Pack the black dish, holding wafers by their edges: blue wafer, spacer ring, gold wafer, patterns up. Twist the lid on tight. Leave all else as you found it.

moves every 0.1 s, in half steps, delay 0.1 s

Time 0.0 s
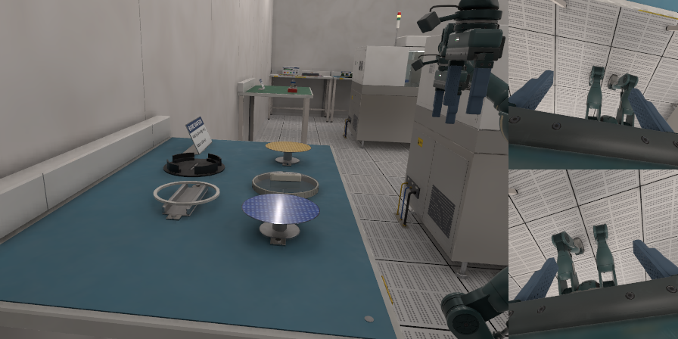C517 R631539506500600499517501598110e665497572 L595521419500600501517499598110e645484367

hold
B501501500
B503505500
B506509501
B509514502
B512519502
B515523502
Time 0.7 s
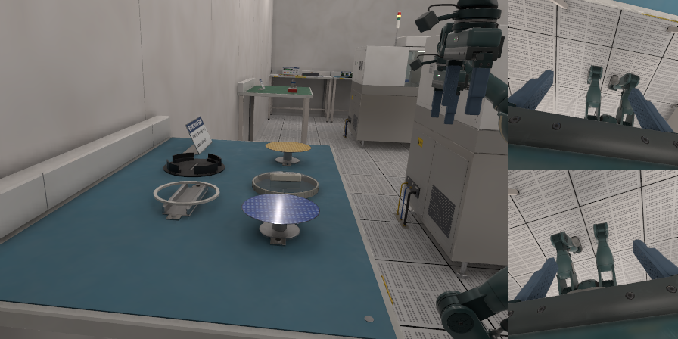C517 R629539504500600499517501599110e662497569 L593521417500600501517499599110e643484364

B517526502
B519529503
B520533503
B522535503
B523536503
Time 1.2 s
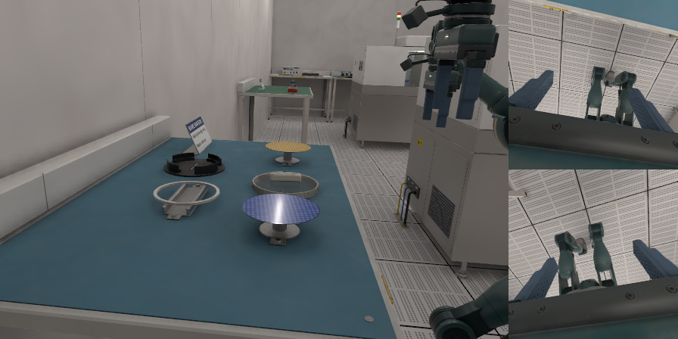C517 R616539490500600499516501599110e650497555 L581521402500600500516500599110e632484350

B524537503
B524538503
B524539504
B524537504
B523535503
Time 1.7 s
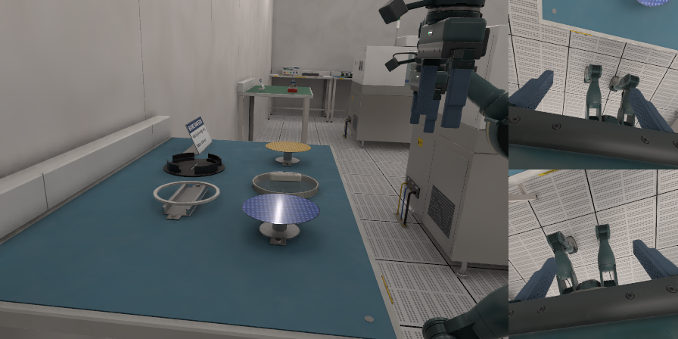C517 R600539471500600499515501599110e633497537 L565521382500600501515499599110e618484332

B522534503
B520532503
B519530503
B517526502
B514522502
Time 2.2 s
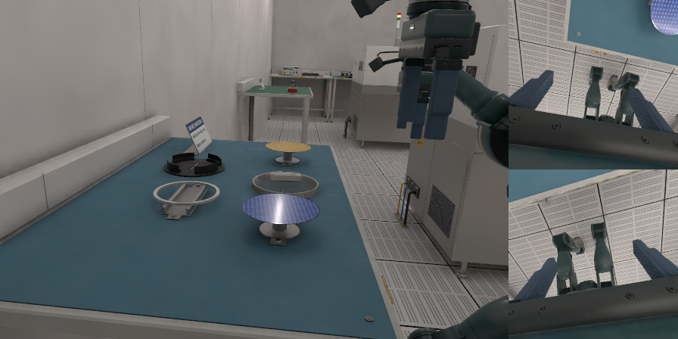C517 R585539454500600500514500599110e617497520 L552521365500600501514499599110e605484315

B511517502
B509514501
B506509501
B503505500
hold
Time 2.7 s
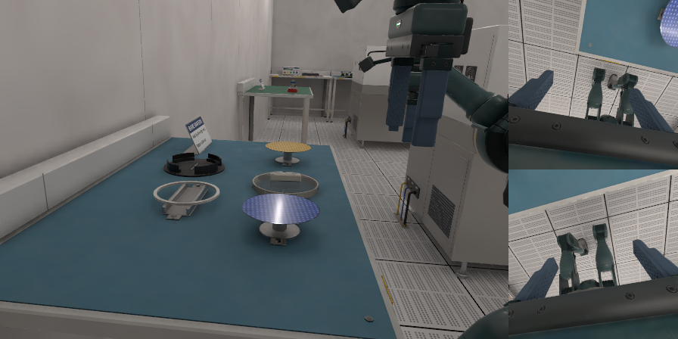C517 R578539445500600500513500599110e610497512 L545521356500600501513499599110e598484306

hold
hold
hold
R496500499500514500489 L499500502500486500489e494504500
R491500498500534500478 L495500505500466500478
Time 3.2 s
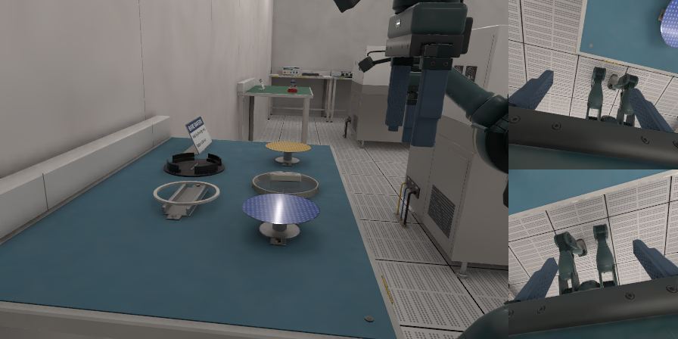C517 R578539445500600499514501599110e610497511 L545521356500600501512499599110e598484306

R483500498502562500500 L490500511500438500500
R477500498502586500479e506478484 L486500516498414500480e488498518
R468500498500604502500e507472480 L481500521498398500500
R462500495502610501486e504472474 L477500524499392502487e482494527
R458500496502610501500e496472470 L476498529499390502500
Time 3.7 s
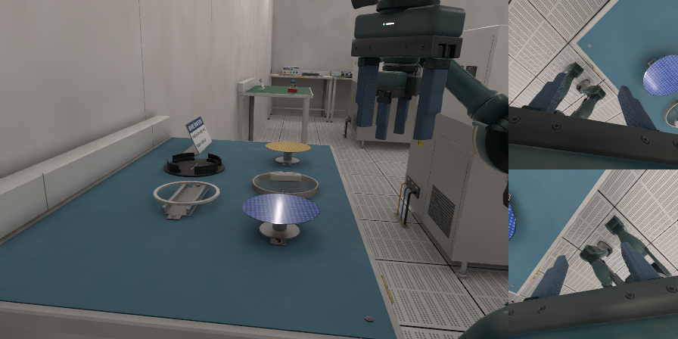C517 R572539444500600500576500565073e611493508 L542521360500600499445501583072e596483310

R451500494502612501486e495472464 L473502530499388502487e484490541
R447502495503612503500e492474461 L470504535499390502500e478496543
R445504494503612503486e489476455 L466510538499390504487e474500544
R440506493503612503500e486478452 L464518538499388504500e478498549
R439508495503610503487e483482449 L464524538497390505487e475502548
